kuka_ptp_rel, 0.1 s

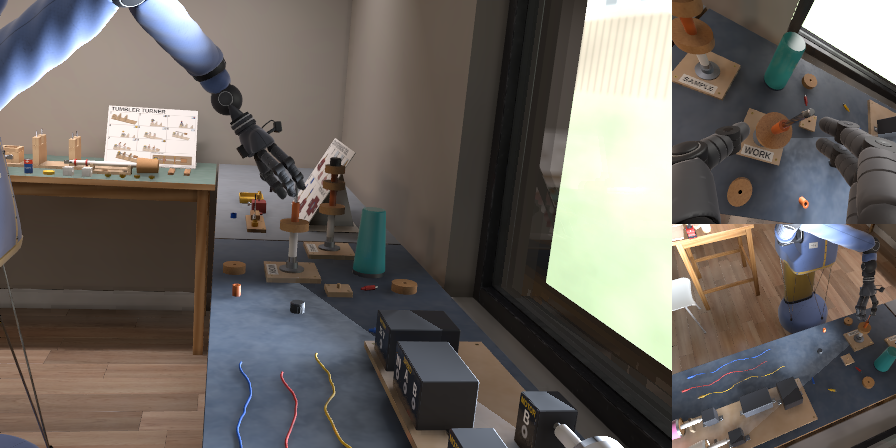R joints 133 17 -122 109 -68 -5 -111, 848 -50 222, 60 -14 -79, 21 -93 32, 90, tips 0 -57 177, 15 56 178, -15 55 178. Torso joints 507. Base. Camera 685 -1747 529, 17 96 -22, 99 -15 7

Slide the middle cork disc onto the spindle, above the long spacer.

PTP_REL {A1 0.64, A2 2.23, A3 -0.37, A4 1.68, A5 0.32, A6 -0.25, A7 -0.86}
GRIP(89.9)
SET_base({forward 0.0, left 0.0, turn_left -0.05})
